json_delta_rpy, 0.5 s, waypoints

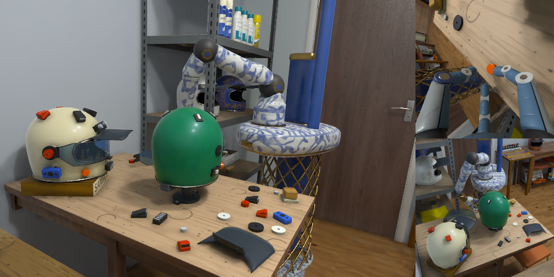R 299 -87 49, -25 62 -74, 29 -69 -67, 35, tips 0 -25 147, 22 13 147, -22 13 147. Base. Camera 1078 852 429, -61 -77 -21, -79 61 5

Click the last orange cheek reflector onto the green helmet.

{"arm": {"position": {"x": 1.3, "y": 10.8, "z": -16.9}, "thumb": {"thumb_x": 0.0, "thumb_y": 0.8, "thumb_z": 0.2}, "index": {"index_x": -0.2, "index_y": -0.2, "index_z": -0.1}, "middle": {"middle_x": 0.1, "middle_y": 0.5, "middle_z": -0.1}}, "base": {"forward": 0.5, "left": -0.1, "turn_left": -0.1}}
